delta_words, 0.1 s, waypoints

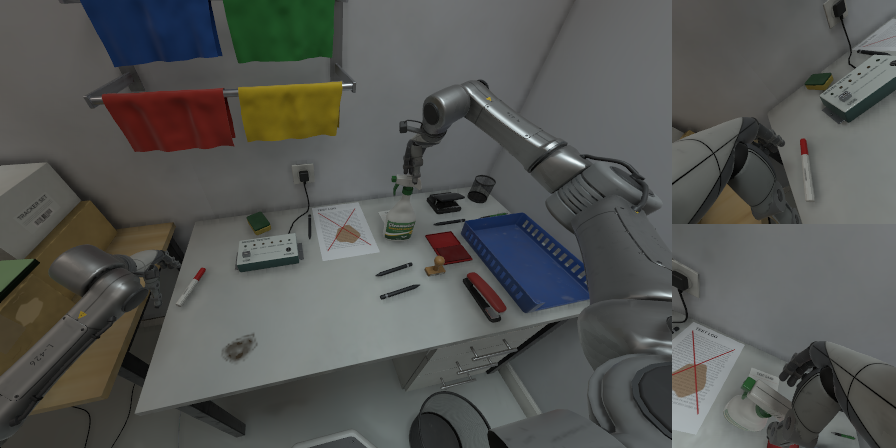R 234 410 662, 0 99 -17, 4 17 98, 59, tips 12 13 134, 24 88 136, 7 89 135, -11 89 131. L -458 573 378, 0 100 0, 20 0 -98, 104, tips 9 10 133, 25 -112 135, 6 -113 135, -11 -113 131. Base. Head -11 43. Camera 1412, 0 68 73, 100 0 0

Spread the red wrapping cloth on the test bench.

R left 1 up 32 near 4 tipaway 0 close 1t500502500i500500500m500499500r500500500 L right 0 tipaway 0 B500500500 E497499
